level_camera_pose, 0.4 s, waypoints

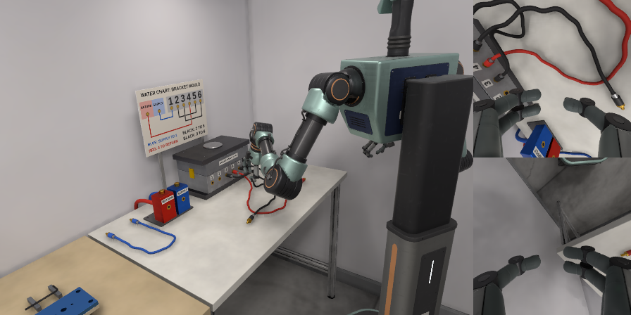R 627 546 1451, -10 93 36, -94 3 -35, 30, tips 0 -24 129, 12 23 130, -12 23 131. L 20 551 1292, -26 93 27, 31 34 -89, 30, tips 0 24 130, 12 -23 130, -12 -23 131. Base. Camera 689, -2 34 94, 100 6 0
R657636613490593536406503465030t500500500i500500500m500500500 L505638573474593527531534411030t500500500i500500500m500500500 B500500500

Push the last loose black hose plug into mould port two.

L506647549472596497568517428030
